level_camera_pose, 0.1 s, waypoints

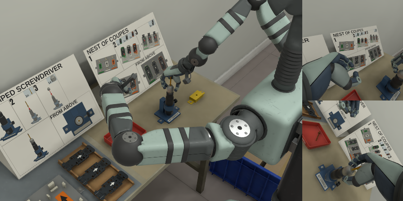R 84 954 1102, 1 100 0, -88 0 48, 32, tips 13 16 105, 21 62 105, 6 61 105, -8 35 48. L -80 904 1036, 57 71 42, 61 -1 -80, 8, tips 14 -25 90, 15 -54 91, 5 -37 62, -8 -34 55. Base. Camera 1114, 0 68 73, 100 -1 0
R521739526501600500412500548032t500500500i500500500m500500500r500500500 L480726509557571542561499420008t500500500i500500500m500500500r500500500 B500500500

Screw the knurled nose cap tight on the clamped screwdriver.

R521738525499600500402500482035t500498500i500501500m500501500r500498506 L480726509556571542560500420009m500500499
